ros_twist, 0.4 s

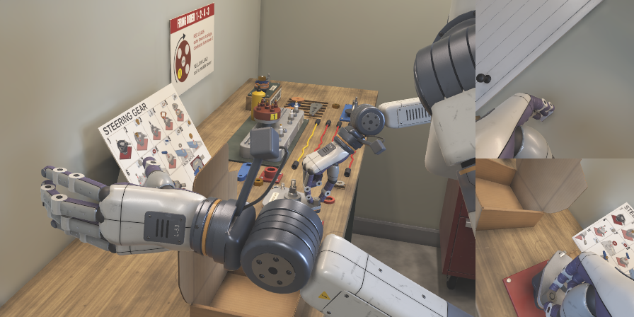R 427 -259 107, 7 2 -100, 70 71 6, 5, tips 13 33 124, 15 61 125, 7 44 64, -10 41 57, -22 41 52. L 400 465 458, 91 -40 3, -40 -91 -9, 96, tips 15 12 123, 21 -106 124, 4 -106 125, -13 -107 122, -28 -104 102. Base. Camera -20 886 725, 46 -79 -39, -86 -51 2

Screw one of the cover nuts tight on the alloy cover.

right_twist: {linear: {x: 0.001, y: -0.004, z: 0.000}, angular: {x: 0.10, y: 0.02, z: -1.68}}
right_gripper: {position: 0.000}
right_thumb: {thumb_x: 0.000, thumb_y: 0.000, thumb_z: 0.000}
right_index: {index_x: 0.000, index_y: 0.000, index_z: 0.000}
right_middle: {middle_x: -0.002, middle_y: 0.003, middle_z: -0.001}
right_ring: {ring_x: 0.000, ring_y: 0.003, ring_z: -0.003}
right_little: {little_x: 0.000, little_y: 0.000, little_z: 0.000}
left_twist: {linear: {x: 0.000, y: 0.000, z: 0.000}, angular: {x: 0.00, y: 0.00, z: 0.00}}
left_gripper: {position: 0.096}
left_thumb: {thumb_x: 0.000, thumb_y: 0.000, thumb_z: 0.000}
left_index: {index_x: 0.000, index_y: 0.000, index_z: 0.000}
left_middle: {middle_x: 0.000, middle_y: 0.000, middle_z: 0.000}
left_ring: {ring_x: 0.000, ring_y: 0.000, ring_z: 0.000}
left_little: {little_x: 0.000, little_y: 0.000, little_z: 0.000}
cmd_vel: {linear: {x: 0.000, y: 0.000}, angular: {z: 0.000}}
